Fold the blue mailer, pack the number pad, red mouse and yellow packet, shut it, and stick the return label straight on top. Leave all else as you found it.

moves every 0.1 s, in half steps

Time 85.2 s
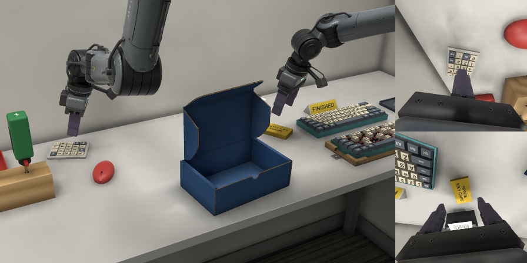C528 R567656589480597513444500417075e648568543 L415662556476597499505500400000e471586481

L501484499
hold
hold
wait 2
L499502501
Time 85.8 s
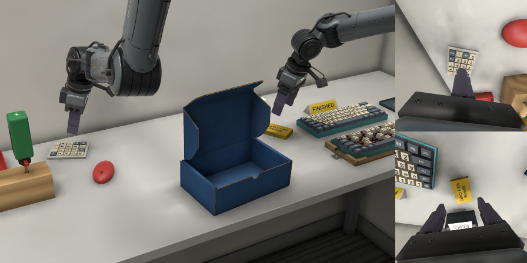C528 R567656589480597513444500417075e648568543 L415661556476597499505500400000e470586480

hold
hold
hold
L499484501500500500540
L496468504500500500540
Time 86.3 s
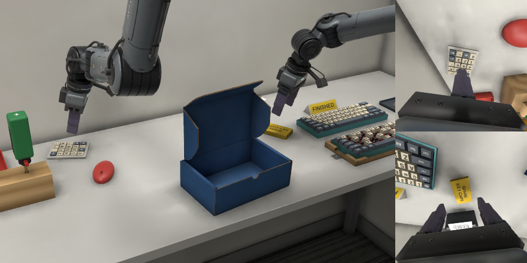C528 R567656589480597513444500417075e648568543 L415660556476597499505500400000e470586480

L494476503499500501540
L499494501499500501540
L501502499500500500540
L501502499500500500540
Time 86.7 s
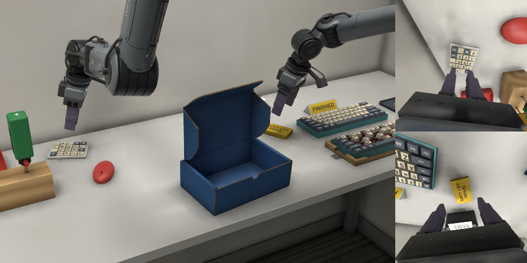C528 R567657589480597513444500417075e648568543 L414657556476597498505500400033e469586480

L500500500500500500540
L499500501500500500540
L500500500500500500532
hold
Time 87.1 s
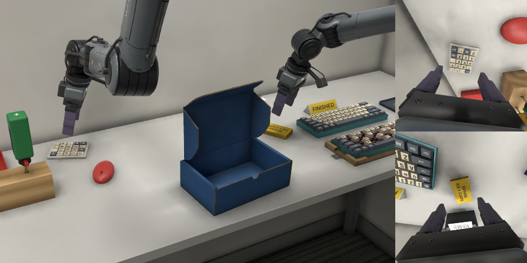C528 R567657589480597514444500417075e648568543 L414657556476597498505500400084e469586480

hold
L492528500
L483556500
L483560500
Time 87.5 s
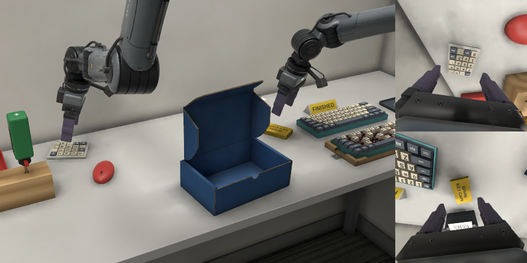C528 R567657589480597514444500417075e648568543 L412663556476597498505499400094e469586483

L486554500
L493546498
L497536500
L500528500
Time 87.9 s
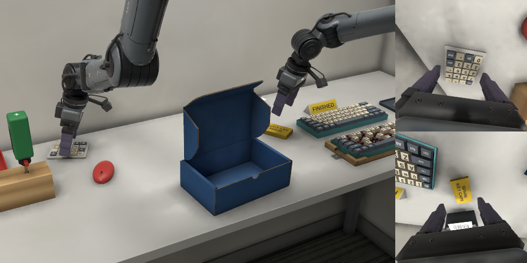C528 R567657589480597514444500417075e648568543 L410673556476597498505499400094e469584488

L500520500
L500510500
L500504500
hold
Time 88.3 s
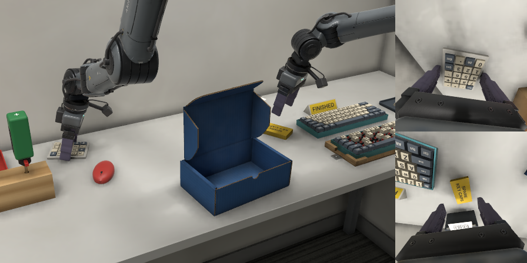C528 R567657589480597513444500417075e648568543 L410676556476597498505500400094e468583489

L500500500500500500492
hold
hold
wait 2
L500500500500500500492
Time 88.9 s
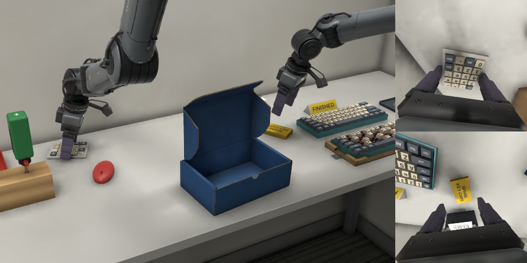C528 R567657589480597513444500417075e648568543 L410676556476597498505500400086e468583489

hold
hold
L500496500
L500480500
L500458500
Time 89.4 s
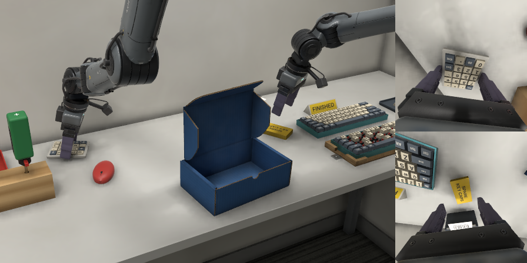C528 R567657589480597513444500417075e648568543 L410674556476597498505500400086e469584488

L500436500
L500426500
L500450500
hold
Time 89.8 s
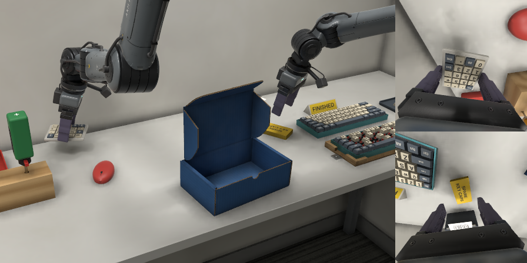C528 R567657589480597513444500417075e648568543 L410661556476597499505500400086e469585483

hold
L499500501
hold
hold
L532494470500508500500
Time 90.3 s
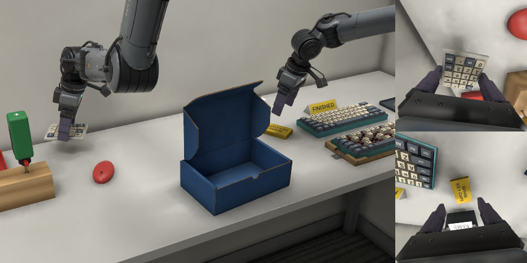C528 R567657589480597513444500417075e648568543 L410661556476597498505500400086e469585483

L565486441500516500500
L581488423500520500500
L577486427500520500500
L574486430500520500500
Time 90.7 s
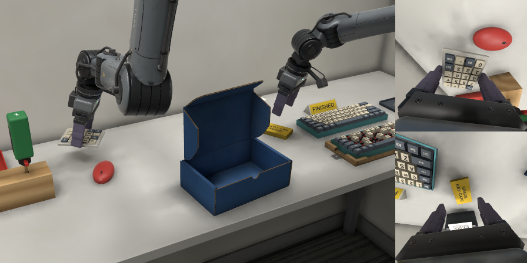C528 R567657588480597513444500417075e648568543 L426658542475597502491500400086e477589461

L574486430500520500500e526490397
L575488428499520499500e521482400
L574486430499520499500
L575486431500520500500
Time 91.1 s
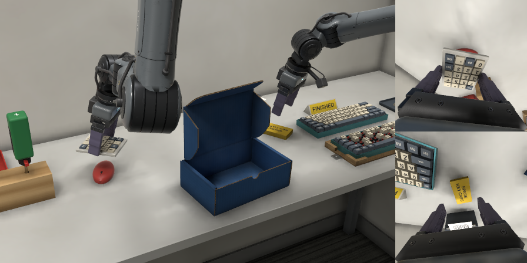C528 R567657589480597513444500417075e648568543 L443655526476597506476500403086e482585439

L577486430500520500500
L575486428500520500500
L574486430500520500500
L577490432500520500500
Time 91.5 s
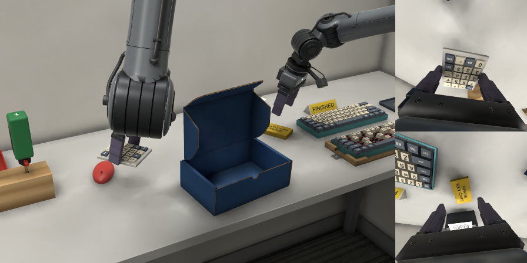C528 R567657589480597513444500417075e648568543 L460652510477597510461500408086e479575419

L579492435500520500500
L582496438499520499500
L585498438499520499500
L585500438500520500500
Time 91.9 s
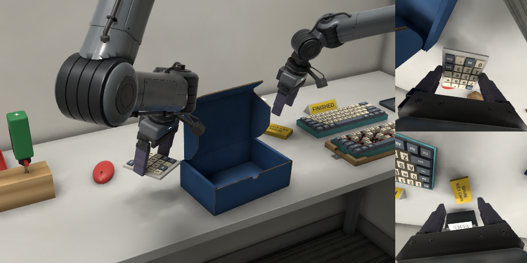C528 R567657589480597513444500417075e648568543 L476651498479597512449500414086e465566412

L584500437500520500500
L586500440500520500500
L590500447499522501500
L593500475499524501500
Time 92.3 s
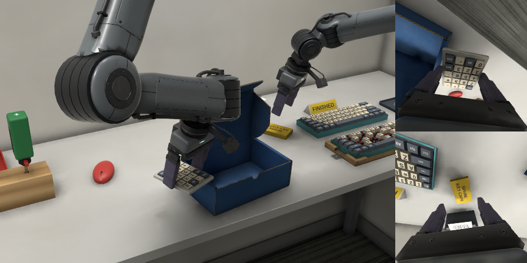C528 R567657588480597513444500417075e648568543 L497650483482597516434500425086e468566410

L593502511499526499500
L584500550499524499500e597534521
L569500575500522500500e623528524
L557502583500520500500e624522531
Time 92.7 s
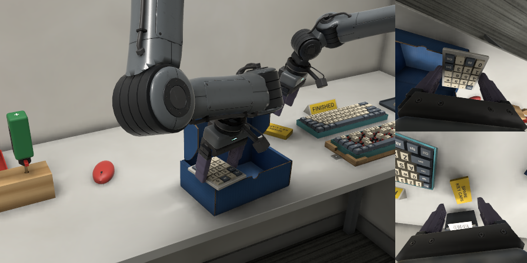C528 R567657589480597514444500417075e648568543 L515651492485597519421500438086e489572414

L543508583500516500500e589526547
L514522572500510500500e537528550
L489536558500506500500
L484556532
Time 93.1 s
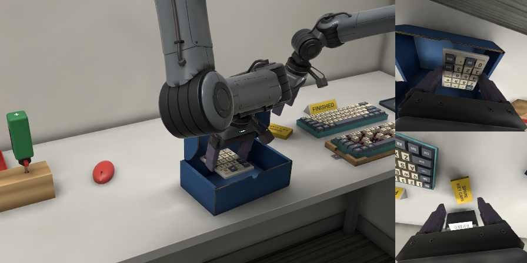C528 R567656589480597514444500417075e648568543 L520656508486597520416499446086e501578424

L493572510
L499576501
L500568500
L499550499
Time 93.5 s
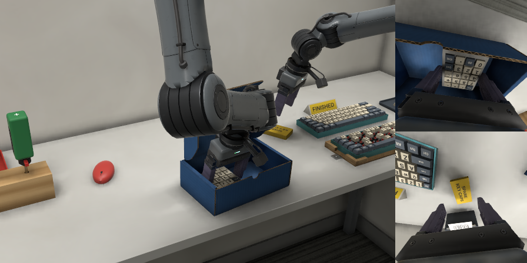C528 R567657588480597513444500417075e648568543 L519670509486597520416499446086e501580427

L499532499
L499514499
L500504500
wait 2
L500500500
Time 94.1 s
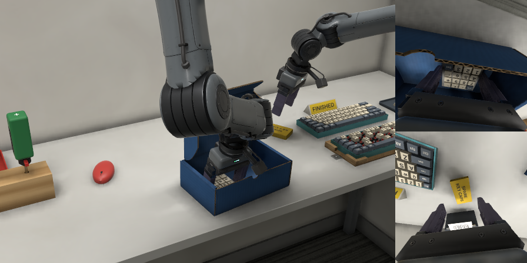C528 R567657589480597513444500417075e648568543 L519676509487597520416500446086e501580428

hold
hold
hold
L500500500500500500510
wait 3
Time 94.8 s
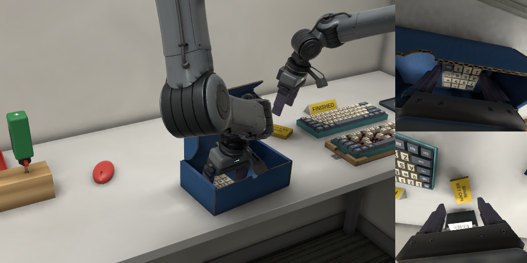C528 R567657589480597513444500417075e648568543 L519676509487597520416500446094e501580428

L500488500
L502462496
L506434489
L516416476
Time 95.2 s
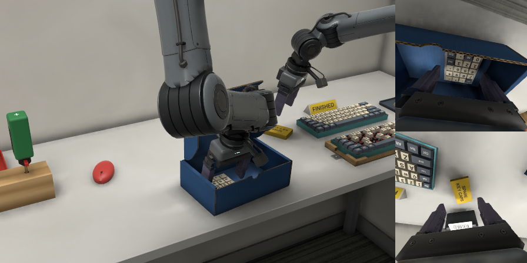C528 R567657589480597513444500417075e648568543 L519667508487597520416500446094e500579425

L512414464500502500492
L494426448500508500500
L465448437500516500500
L438474432500524503500e398456437
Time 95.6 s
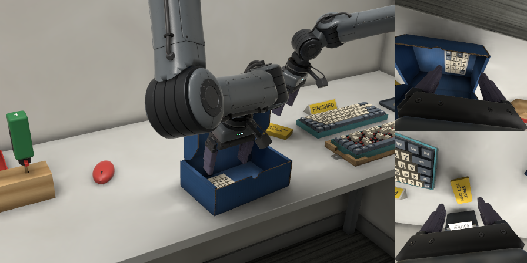C528 R567657589480597513444500417075e648568543 L518651497489597521413501451086e495573414

L418494437500528503492e368446443
L406500451500530500500
L402500469500528500500
L398500495500526500500
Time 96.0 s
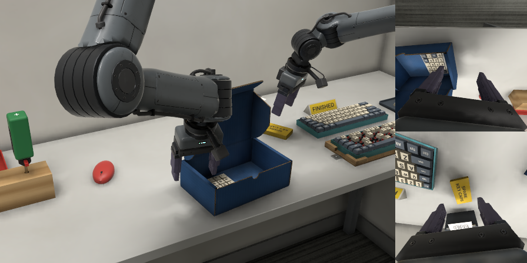C528 R567657588480597513444500417075e648568543 L498650487492597523404499471078e465559405

L398502517501526499500
L397500532501524499500
L400500537499522499497
L403502540499520499497
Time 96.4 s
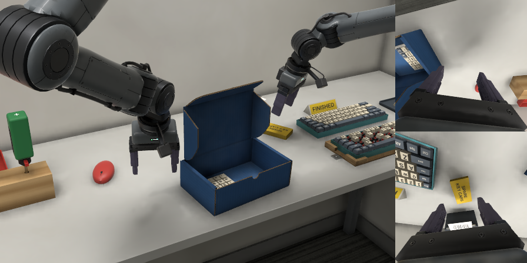C528 R567657589480597513444500417075e648568543 L475651492497597524401499489078e445550409

L404502544499518499500
L410506553499516499497
L419512566500512500497
L432518579500508500500
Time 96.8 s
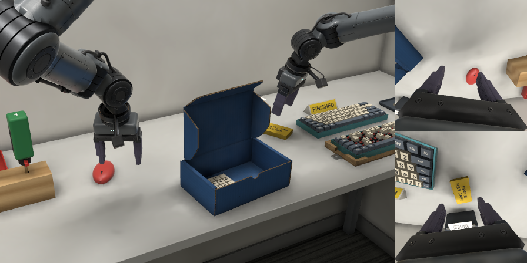C528 R567657589480597514444500417075e648568543 L455652504500597524400500501075e438553418

L441520586
L444522589
L456518575
L478510541
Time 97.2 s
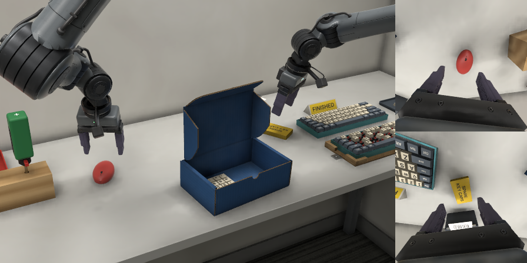C528 R567656589480597514444500417075e648568543 L443656523501597524400500502075e438564433

hold
hold
hold
L496536510500496500500
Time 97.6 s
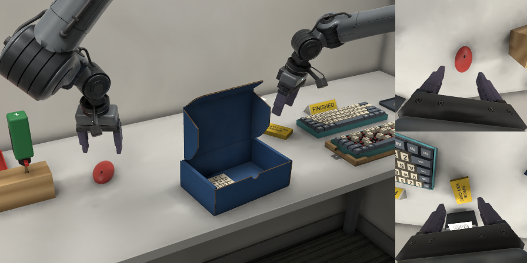C528 R567657588480597513444500417075e648568543 L442657524501597524400500503075e439565434

L494572517500492500500
L497576514
L500562506500498500500
L497546500
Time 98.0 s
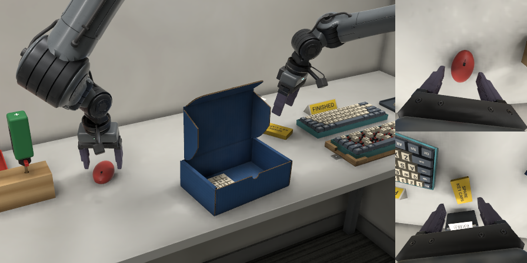C528 R567657589480597514444500417075e648568543 L441672527500597524400500499075e443571440

L500530500
L500516500
L500504500
hold
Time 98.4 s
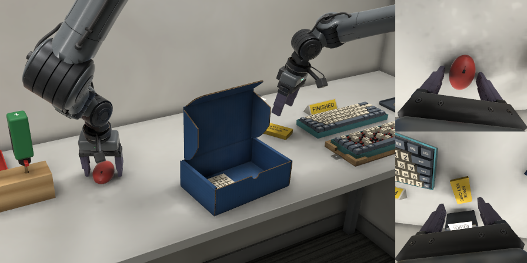C528 R567657589480597514444500417075e648568543 L441676527500597524400500499075e444573441

L500500500500500500494
L500500500
hold
hold
L500500500500500500494
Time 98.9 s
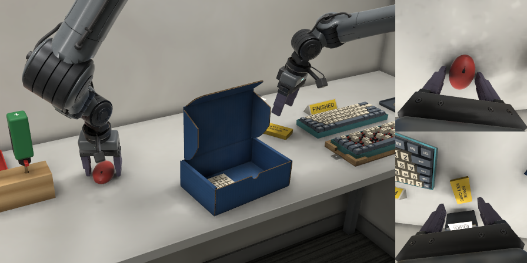C528 R567657589480597513444500417075e648568543 L441676527500597524400500499069e444573441

hold
L500500500500500500494
hold
L500500500500500500494
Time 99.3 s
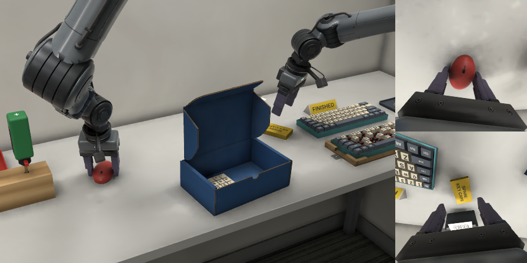C528 R567657589480597513444500417075e648568543 L441676527500597524400500499057e444573441

hold
L500496500
L500480500500500500494
L500458500
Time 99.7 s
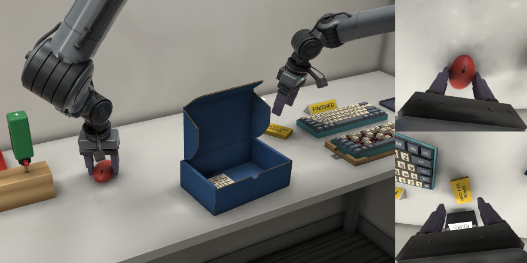C528 R567657589480597513444500417075e648568543 L441674527500597524400500499054e444572441

L500436500
L499426499e476476481
L500450500e480484491
L499484501
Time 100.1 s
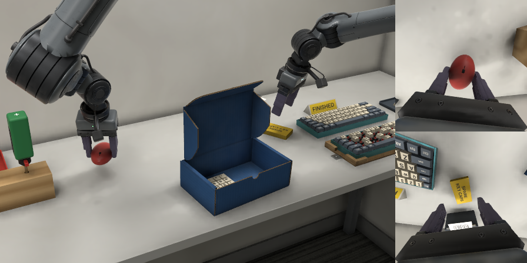C528 R567657589480597513444500417075e648568543 L441661527500597524400500499054e440568437

hold
L500500500
L504496496500498500500
L532486472500490500500
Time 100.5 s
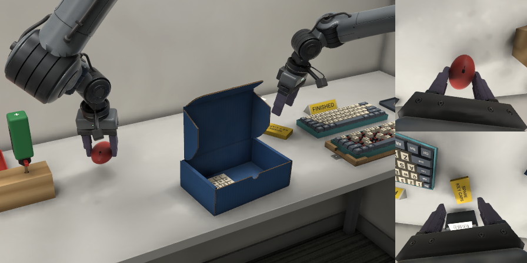C528 R567657589480597514444500417075e648568543 L441661526500597524400500498054e440568437

L561474445500484500500
L575470431500480500500
L574470432500478500500
L576472435500480500500
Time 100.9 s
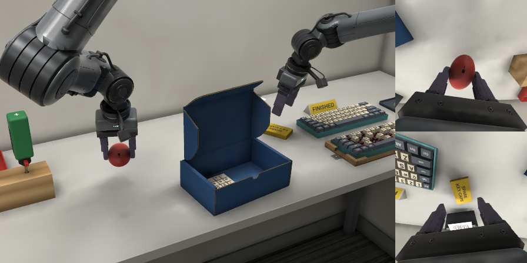C528 R567657588480597513444500417075e648568543 L456654513496597524401500483054e443562423

L579476435500480500500
L582486435500480500500
L584492437501480501500
L583496440501480501500
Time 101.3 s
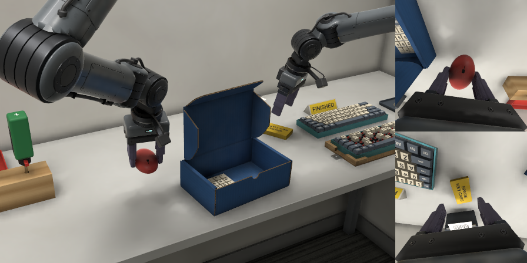C528 R567657589480597513444500417075e648568543 L475651499492597523405500469054e447556412

L582498438500478500500
L582500438500478500500
L582500441501480501500
L587500458501480501500
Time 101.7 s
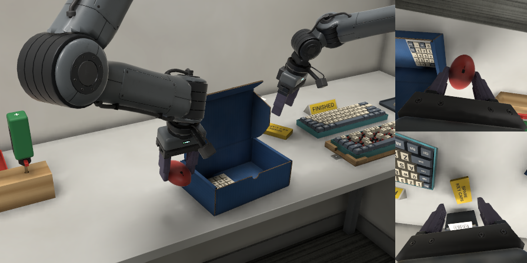C528 R567657589480597513444500417075e648568543 L493650485490597522411501454054e458559407

L592500481500482503500
L587502522499488501500
L575502561
L564500585
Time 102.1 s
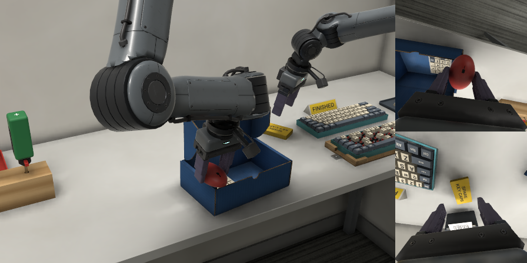C528 R567657588480597513444500417075e648568543 L512651488487597520415500447054e482570411

L556502588501498501500e607544561
L532512580e579532554
L507526568e536526549
L489546546e503518533
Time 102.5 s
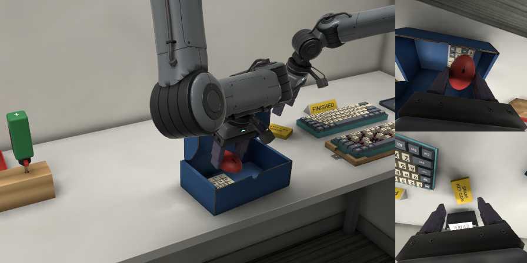C528 R567657589480597514444500417075e648568543 L520654506486597520416500446054e498578424

L487564527
L493572510
L497568503
L500552500
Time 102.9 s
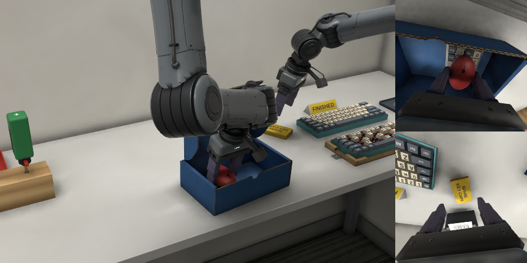C528 R567657589480597514444500417075e648568543 L518669509486597520416499446054e498580427

L499532499
L499514499
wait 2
L500500500
hold
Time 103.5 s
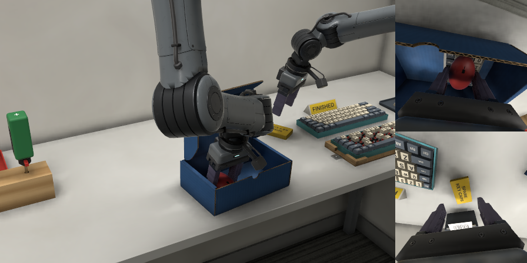C528 R567657589480597514444500417075e648568543 L518672510487597521416500446054e498580427

hold
hold
L500500500500500500514
hold
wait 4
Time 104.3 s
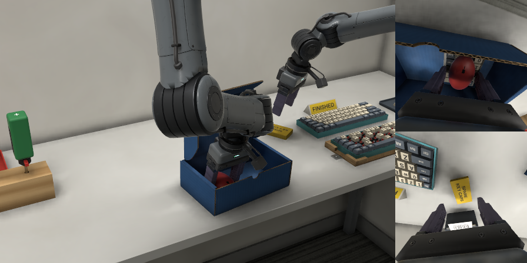C528 R567657589480597513444500417075e648568543 L518672510487597521416500446068e498580428

L502488496
L504462490
L510436482
L516420474
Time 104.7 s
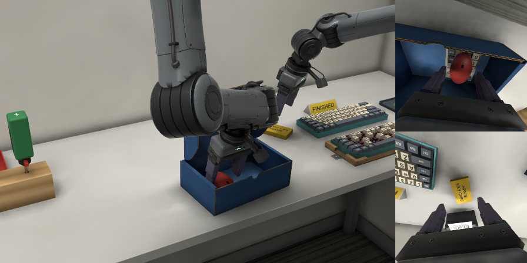C528 R567657589480597513444500417075e648568543 L519664507487597521416500446068e498579425

L509422461
L486442444
R497512500 L458462435e449468446
R489538503500496500500 L437480431e421460443
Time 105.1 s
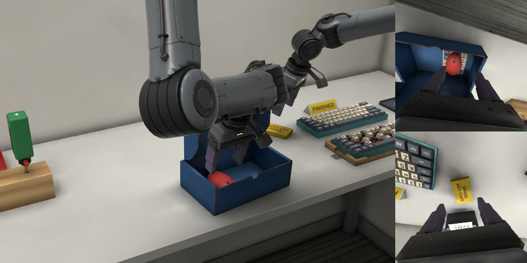C528 R567658589480597513444500417075e647568543 L517651496487597521416500446068e493573415

R483556505500494500500 L427492432
R483558505500494500500 L425492433
R489552503500496500500 L427488435
R496544501 L427486435
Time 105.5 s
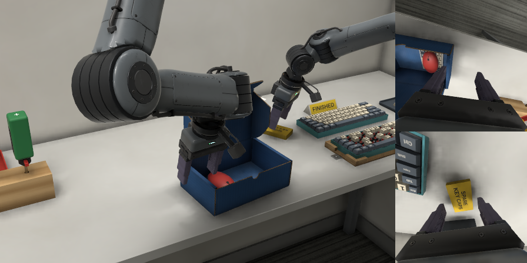C528 R564670590479597512448500415075e642572544 L501649481487597521416500446068e471560403

R500534500 L425484433
R500526500 L427482435
R501518501 L439486448
L467492474
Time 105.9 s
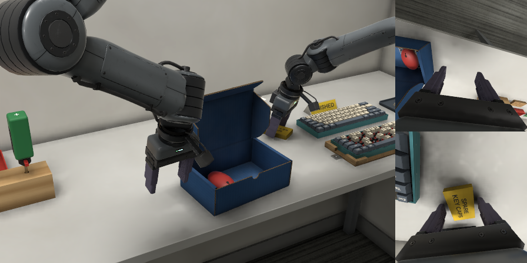C528 R564676590479597512448500415075e639574544 L485645468487597521416500446068e449542400

hold
L503502500
R500500500500500500496
hold
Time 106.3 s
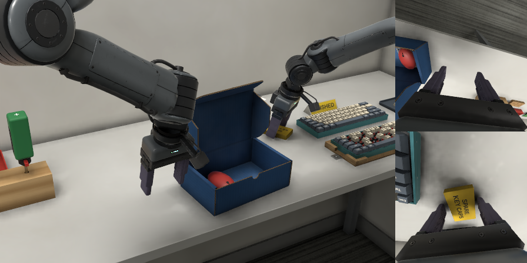C528 R564676590479597512448500415075e639574544 L484645467487597521416500446068e448541400

hold
hold
R500500500500500500496
hold
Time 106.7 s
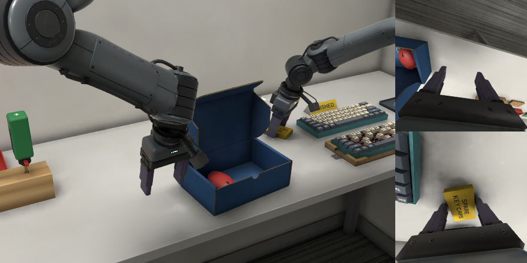C528 R564676590479597512448500415067e639574544 L484645467487597521416500446068e448541400

R500500500500500500496
hold
R500500500500500500496
hold
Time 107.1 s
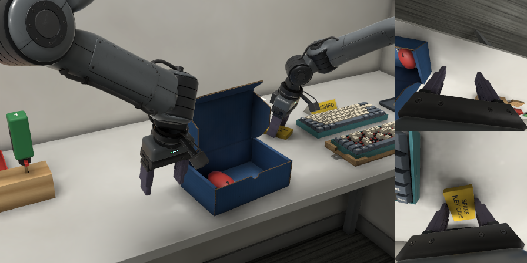C528 R564676590479597512448500415059e639574544 L484645467487597521416500446068e448541400

R500500500500500500496
hold
R500500500500500500496
hold
R500492500500500500496
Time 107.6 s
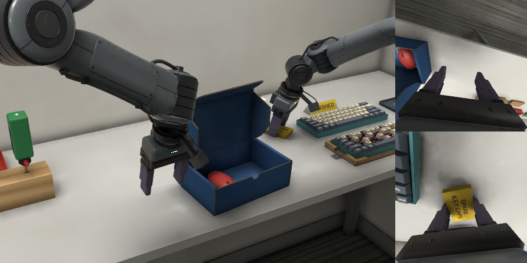C528 R564676590479597512448500415054e639574544 L484645467487597521416500446068e448541400

R500474500
R500452500
R500430500
R500430500
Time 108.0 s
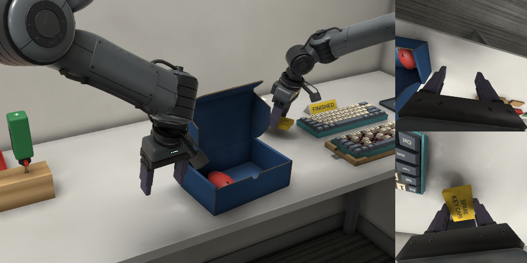C528 R564666590479597513448500415054e643571544 L484645467487597521416500446068e448541400

R500462500
hold
hold
hold
